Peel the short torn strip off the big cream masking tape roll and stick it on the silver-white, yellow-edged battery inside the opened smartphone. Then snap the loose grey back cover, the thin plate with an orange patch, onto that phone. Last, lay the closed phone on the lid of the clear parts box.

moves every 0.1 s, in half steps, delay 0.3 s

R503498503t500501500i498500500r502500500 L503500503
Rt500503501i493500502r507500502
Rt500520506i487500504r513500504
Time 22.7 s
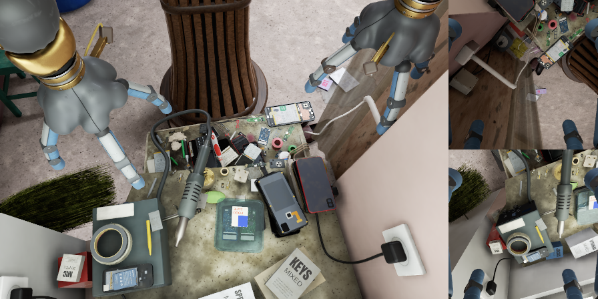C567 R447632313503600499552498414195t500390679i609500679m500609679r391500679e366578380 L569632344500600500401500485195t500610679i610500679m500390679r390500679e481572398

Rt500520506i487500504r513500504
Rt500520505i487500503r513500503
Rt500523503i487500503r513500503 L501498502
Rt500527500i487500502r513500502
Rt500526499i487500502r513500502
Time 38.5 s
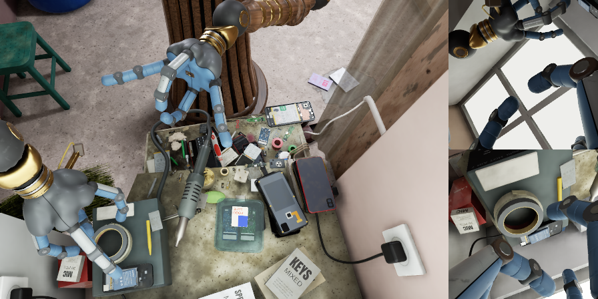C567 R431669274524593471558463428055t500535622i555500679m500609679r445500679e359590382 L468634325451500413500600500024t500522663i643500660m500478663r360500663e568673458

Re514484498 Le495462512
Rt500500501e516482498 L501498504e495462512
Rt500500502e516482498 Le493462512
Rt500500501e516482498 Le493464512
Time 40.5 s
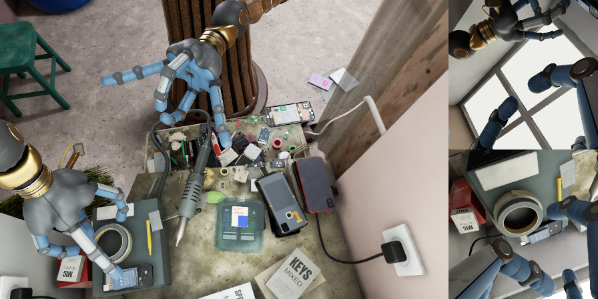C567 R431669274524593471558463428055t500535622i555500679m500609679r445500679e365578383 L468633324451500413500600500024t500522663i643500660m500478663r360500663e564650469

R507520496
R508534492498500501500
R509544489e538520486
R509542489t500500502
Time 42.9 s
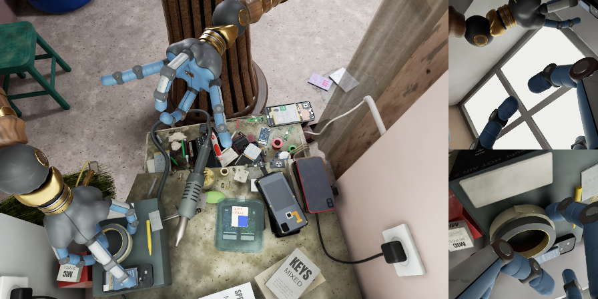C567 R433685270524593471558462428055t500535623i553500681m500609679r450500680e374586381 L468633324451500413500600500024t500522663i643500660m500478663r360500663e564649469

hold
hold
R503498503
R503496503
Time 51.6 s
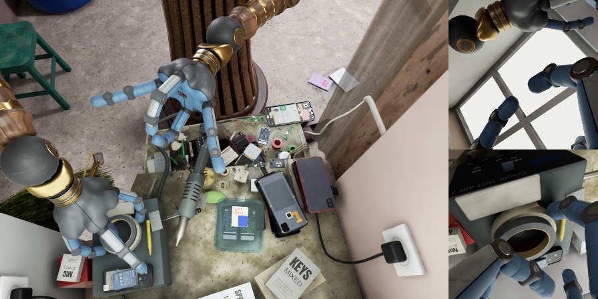C567 R437684276524593474564464432055t500535621i556500681m500609679r451500681e373585382 L465633312451500413500600500024t500522663i643500660m500478663r360500663e558648459

Rt500500499r506500498
Ri496499500
hold
hold
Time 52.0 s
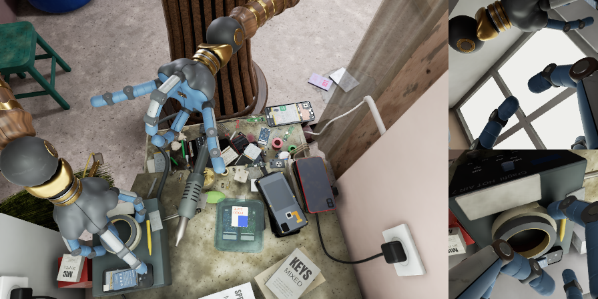C567 R437684276524593474564464432055t500535623i556500681m500609679r451500680e373585382 L465633312451500413500600500024t500522663i643500660m500478663r360500663e558648459

Rt500500502
R503498503t500500501
R503494503t500500499
R502490501
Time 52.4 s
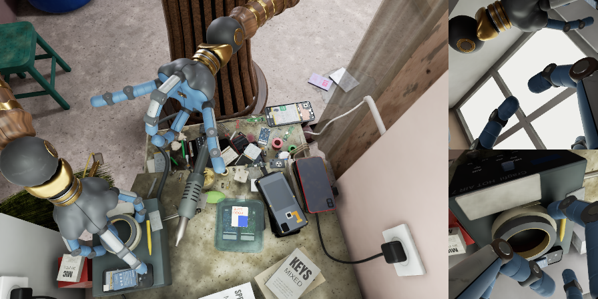C567 R437684276524593474564464432055t500535622i556500681m500609679r452500680e373585382 L465633312451500413500600500024t500522663i643500660m500478663r360500663e558648459

R502482501
R503474503
R503476503i495501499
R501482504t500500502
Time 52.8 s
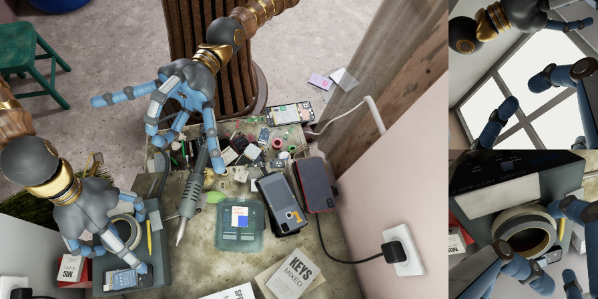C567 R437684276524593474564464432055t500535622i557499681m500609679r452500680e372585382 L465633312451500413500600500024t500522663i643500660m500478663r360500663e558649459

R501490502t500500501
hold
hold
hold
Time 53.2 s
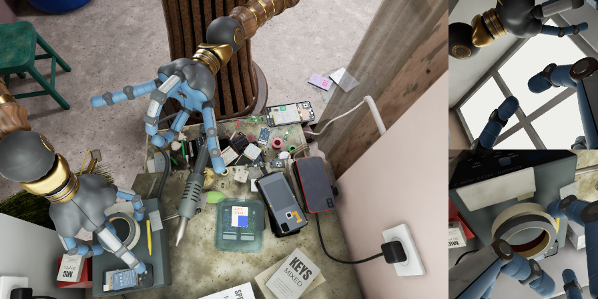C567 R438680276524593473564464432055t500535622i557500681m500609679r452500680e371583382 L465633312451500413500600500024t500522663i643500660m500478663r360500663e558649459

R498498501
R495498495
R488498487e516496489
R482500480e521496486
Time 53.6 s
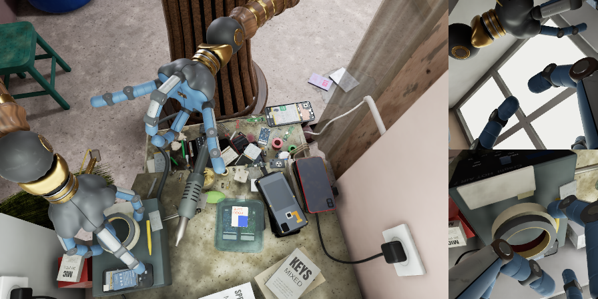C567 R437680276524593473564464432055t500535622i557500681m500609679r452500680e371583382 L465633312451500413500600500024t500522663i643500660m500478663r360500663e558648459

R480502481
R484506486
R492508492
R498510499
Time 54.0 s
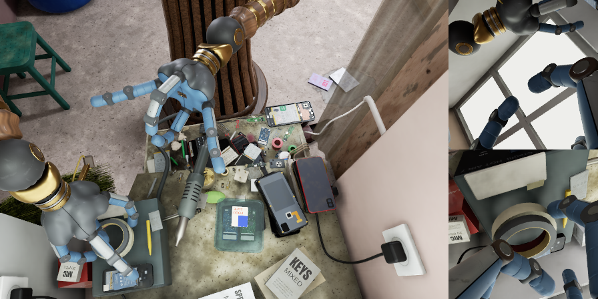C567 R434680272524593474564464432055t500535623i557500681m500609679r452500680e372582380 L465633312451500413500600500024t500522663i643500660m500478663r360500663e558649459

R501510502
R502510501
R502506501
R501502502
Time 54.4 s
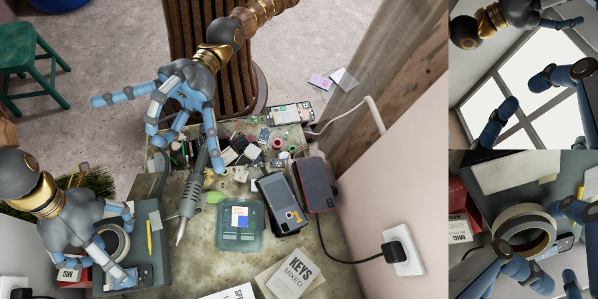C567 R432683270524593474564464432055t500535622i557500681m500609679r452500680e375583380 L465633312451500413500600500024t500522663i643500660m500478663r360500663e558649459

R501500502t500500499
hold
hold
hold
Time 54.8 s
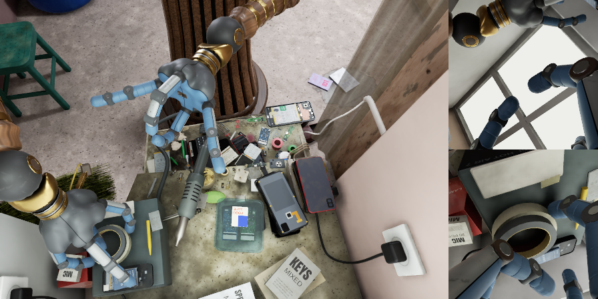C567 R432684270524593474564464432055t500535622i557500681m500609679r452500680e376584380 L465633312451500413500600500024t500522663i643500660m500478663r360500663e558649459

Rt500500502i505500498r492500500
Rt500500501i505499498
Ri505499498r492500500
Rt500500499i504499498r493500500
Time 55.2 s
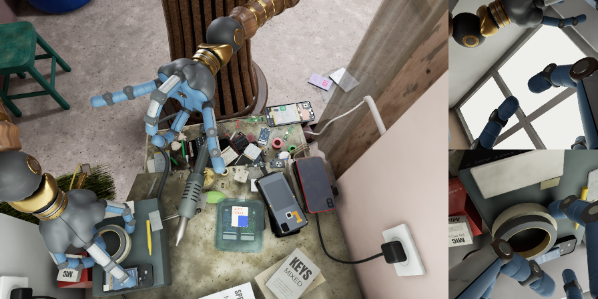C567 R432684270524593474564464432055t500535622i557500681m500609679r452500680e376585380 L465633312451500413500600500024t500522663i643500660m500478663r360500663e558649459

Rr496500500
Ri499500500
R501498504r499500499
Rt500500502i497501501
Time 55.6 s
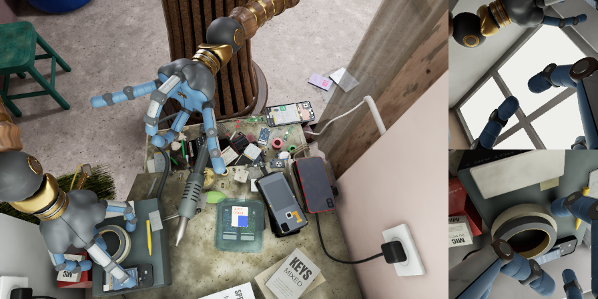C567 R432685269524593474564464432055t500535622i562499678m500609679r442500680e376585380 L465633312451500413500600500024t500522663i643500660m500478663r360500663e558649459

Rt500499500
hold
Rt500500499
hold
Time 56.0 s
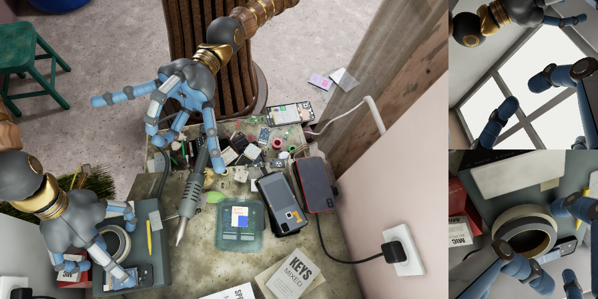C567 R432685270524593473564464432055t500535623i560500679m500609679r441500679e376585380 L465633312451500413500600500024t500522663i643500660m500478663r360500663e558649459

R503496503
R503490503
R501482504t500500501
R501468504
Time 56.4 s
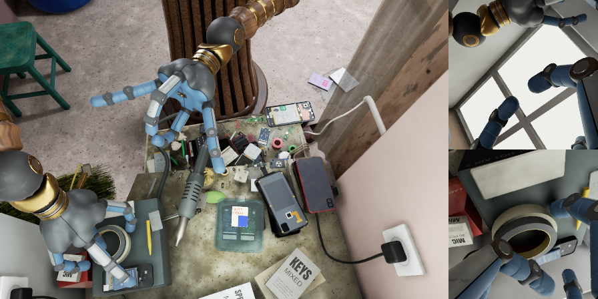C567 R432685270524593473564464432055t500535622i560500679m500609679r441500679e376585380 L465633312451500413500600500024t500522663i643500660m500478663r360500663e558649459

R503460503500498500500t500500499
R505462509501490504500e499476490
R509470516500480508500e503474487
R512476522499468513500
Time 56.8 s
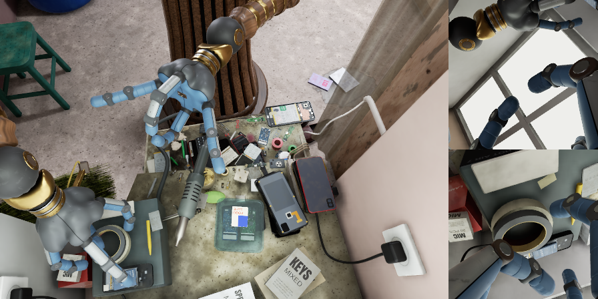C567 R432680270524593473564464432055t500535623i560500679m500609679r441500679e374583380 L465633312451500413500600500024t500522663i643500660m500478663r360500663e558649459

R516484529500460516500
R516488529501458518500t500500502
R516488529501456518500t500500501
R517488531501456518500e516478483
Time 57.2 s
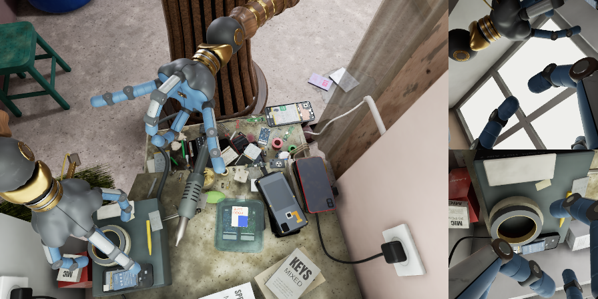C567 R433675273522595477578469445055t500535621i560500679m500609679r441500679e372578379 L465633312451500413500600500024t500522663i643500660m500478663r360500663e558648459

R519488530501456518500t500500499e518476483
R517488531501458518500e518478483
R517490531501458518500e519480485
R516488529501458518500e521484484
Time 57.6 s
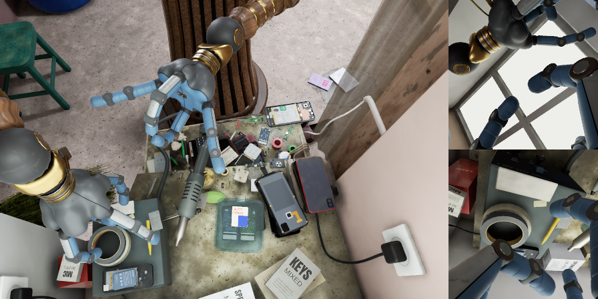C567 R436673279514598483595482475055t500535622i560500679m500609679r441500679e373573377 L465633312451500413500600500024t500522663i643500660m500478663r360500663e558648459

R516490527500462516500t500500502e517484487
R512492520501472512500t500500501e516486489
R508494514500482508500t500500499
R505496509501492504500
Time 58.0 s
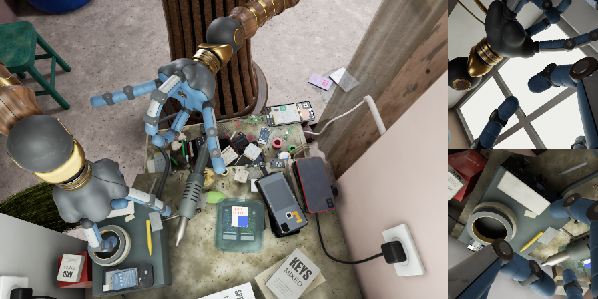C567 R439671286505599487600495507055t500535622i560500679m500609679r441500679e375568374 L465633312451500413500600500024t500522663i643500660m500478663r360500663e558648459

hold
R501496502500500500500
hold
Rt500499502i501500500r499500500
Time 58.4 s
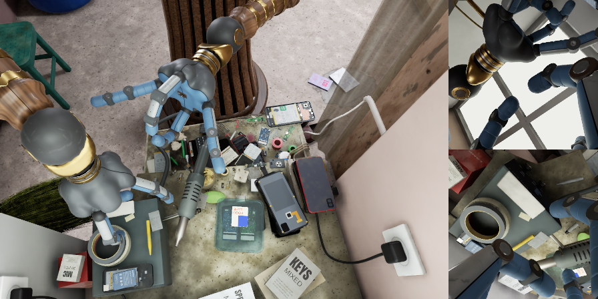C567 R440670288502599488598501519055t500535621i560500679m500609679r441500679e376566373 L465633312451500413500600500024t500522663i643500660m500478663r360500663e558649459

Rt500489518i512500502r488500502
Rt500451552i537500502r463500502
Rt500397560i565500491r435500491
Rt500378534i570500477r430500477
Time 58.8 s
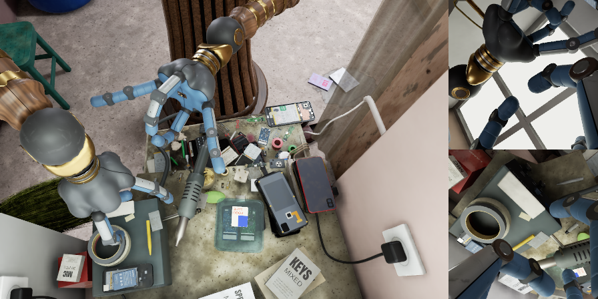C567 R440670288502599488598500519056t500534623i560500679m500609679r440500679e376565373 L465633312451500413500600500024t500522663i643500660m500478663r360500663e558649459

Rt500413505r454500478
Rt500457492i521500486
R503498503t500485495i508500494r492500493
hold
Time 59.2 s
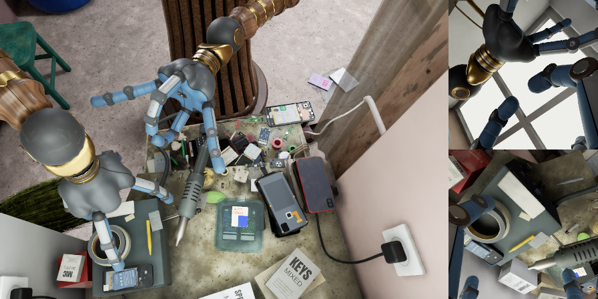C567 R440670288502599488598500519173t500417686i633500668m500609679r367500668e376565373 L465633312451500413500600500024t500522663i643500660m500478663r360500663e558649459

Rt500504499m500497500
Rt500512499m500492500 L509502504505498495500
Rt500512500m500488500 L516508504509494487500e505498495
Rt500508500m500489500 L528518505516490477500e508496490
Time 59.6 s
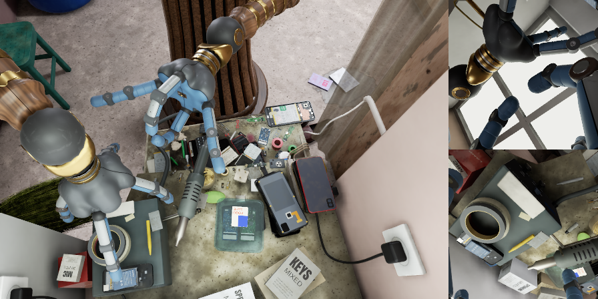C567 R441670288502599488598500519195t500391679i646500657m500609679r355500658e376566373 L465633312451500413500600500024t500522663i643500660m500478663r360500663e558649459

Rt500505500m500489500 L536526505523486469500e520490474
Rt500504500m500489500 L544532502527486463500
Rt500505500m500489500 L549536499529488463500
Rt500506500m500489500 L553536496531492462500
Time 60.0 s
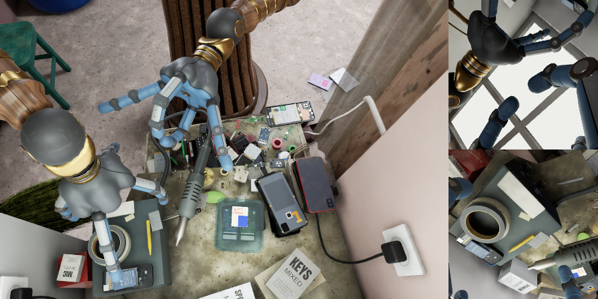C567 R441670288502599488598500519170t500405679i646500657m500595679r354500657e376566373 L469637312457514411513599510024t500522663i643500660m500478663r360500663e559648459

R501498504t500507500m500489500 L556540493535494461500
R500500515t500508500m500489500 L559540490537498463500
R497504528502500501500t500508500m500489500 L561540489539502467500
R491510556506500500500t500508500m500489500 L565540488539508469500
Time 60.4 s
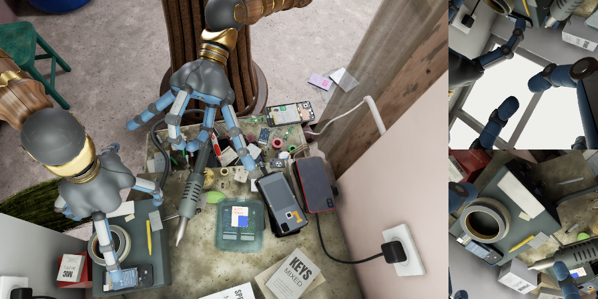C567 R441670288502599488598500519150t500412679i646500657m500582679r354500657e376566373 L480647311473544414538587532024t500522663i643500660m500478663r360500663e566644448

R488516584509500502500t500508500m500488500e466508520 L569540485542512470500e545430407
R484522602511500501500t500508500m500488500e463506523 L572540482542514472500e542426410
R485526604511500501500t500508500m500488500e463510525 L573542480543518476500e532426419
R487530591511500501500t500510500m500487500 L579544478542520478500e524428427
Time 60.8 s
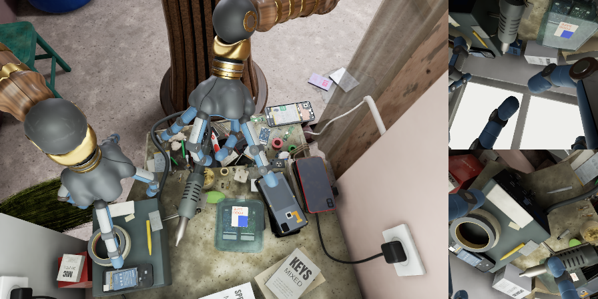C567 R439672297501600491598500519126t500423679i646500657m500568679r354500657e372566375 L495657309485571431559562551024t500522663i643500660m500478663r360500663e576633431

R490534569509500502500t500512500m500487500 L582546480542522480500
R495540541507500502500t500512500m500487495 L584548481543524484500
R499542519t500513500m500487489 L583546479542526486500
R502532506t500513499m500489487 L584546481538528488500
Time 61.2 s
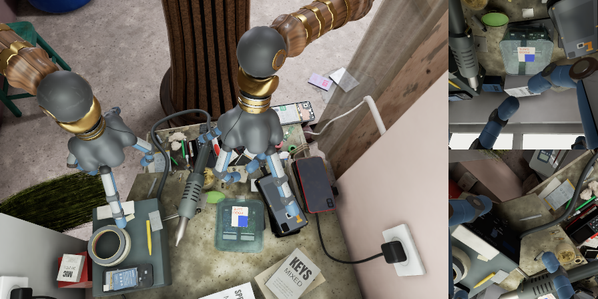C567 R436678317500600497598500519099t500434679i646500657m500553679r354500657e362568381 L511668305493591458576532556024t500522663i643500660m500478663r360500663e584618415

R502520501t500513494m500489489 L579542485535526490500
R501508502t500513489m500489494 L560530492525518493500
Rt500510489m500489497 L539516498515512496500
Rt500512490m500494499 L519506501507506496500
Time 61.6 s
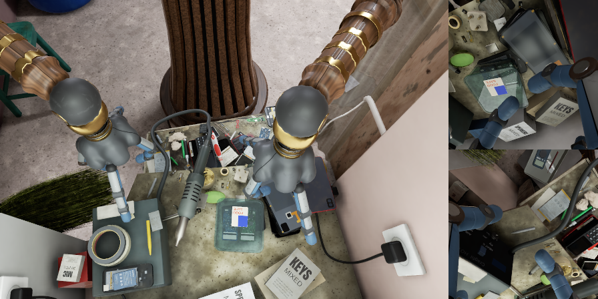C567 R435687320500600500598500519065t500451679i646500657m500536667r354500657e362573383 L530680301497599489589507545024t500522663i643500660m500478663r360500663e583605402

R501496504t500510494m500494500
Rt500508497m500495500
Rt500505499
Rt500504500
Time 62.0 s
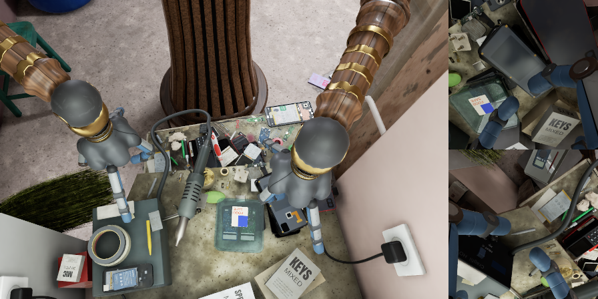C567 R435688321500600500598500519038t500468665i646500657m500525663r354500657e363574383 L537683300500600500592500538024t500522663i643500660m500478663r360500663e579599396

Rt500504500
Rt500505500 Lt500494505m500500503r496500496
Rt500502498i499500501m500497498r501500502 Li499500501m500490506r498500498
Rt500502500i499500500m500499500r500500501 Lt500488496i492500506r504500503
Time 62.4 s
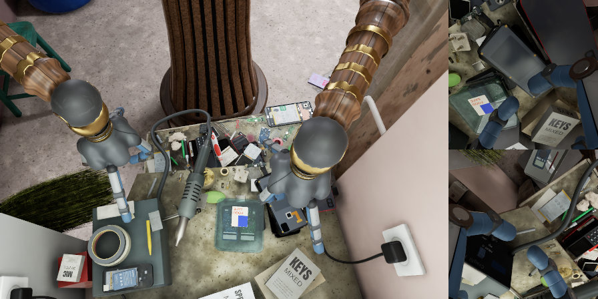C567 R435688321500600500598500519026t500475663i646500657m500521663r354500657e363574383 L537683300500600500592500538024t500522663i643500660m500478663r360500663e579599395

Rm500501500 Lt500484490i492500507m500489505r503500503
Ri501500499 Lt500484490i490500507m500489505
Lt500485489i490500507m500489505r501500500
Rr498500498 Lt500486488i492500505m500489504r504500503
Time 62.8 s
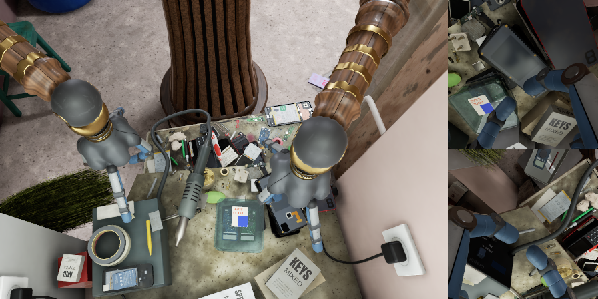C567 R435687321500600500598500519021t500478663i645500659m500519662r354500657e363574383 L537683300500600500592500538022t500511664i638500665m500470668r365500667e579599395

Rr498500498 Lt500487487i494500503m500488503r507500504
Lt500488488i496500502m500488503r507500504
Lt500489489i496500502m500488503r504500502
Lt500490488i495500502m500488502r505500503
